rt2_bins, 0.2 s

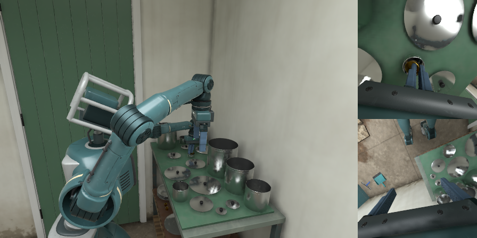R 407 -89 1224, 0 0 -100, 0 100 0, 110. L 487 585 852, -12 -5 -99, -93 -34 13, 7. Base. Camera 257 -815 1536, 10 95 -30, 100 -10 2

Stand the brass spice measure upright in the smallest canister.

0 128 128 128 128 128 128 0 128 128 127 129 129 128 215 128 128 128
